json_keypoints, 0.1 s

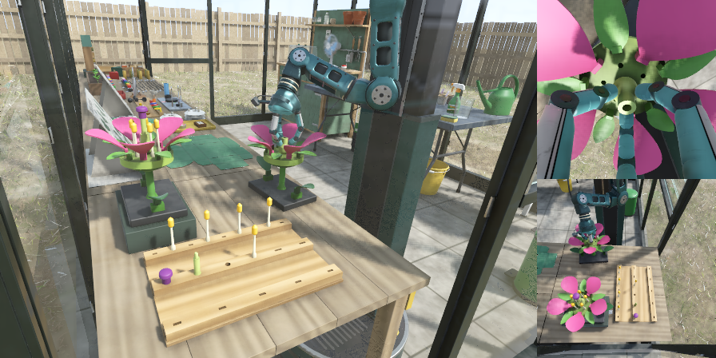R 236 -149 193, -6 -2 -100, -96 -27 7, 26, tips 0 -21 152, 18 10 152, -20 11 152. Base. Camera 852 649 509, -53 -74 -41, -83 56 4
{"arm": {"points": [243.6, -147.1, 312.8, 258.1, -142.9, 191.5, 213.6, -155.6, 194.6], "thumb": [0.0, -20.8, 152.1], "index": [18.1, 10.4, 152.1], "middle": [-19.7, 11.4, 152.3]}, "base": [0.0, 0.0, 0.000]}

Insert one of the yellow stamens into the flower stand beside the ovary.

{"arm": {"points": [243.5, -147.1, 327.7, 258.6, -142.8, 206.4, 213.1, -155.8, 209.5], "thumb": [0.0, -21.2, 152.4], "index": [18.5, 11.0, 152.3], "middle": [-19.3, 11.2, 152.5]}, "base": [0.2, 0.0, 0.000]}
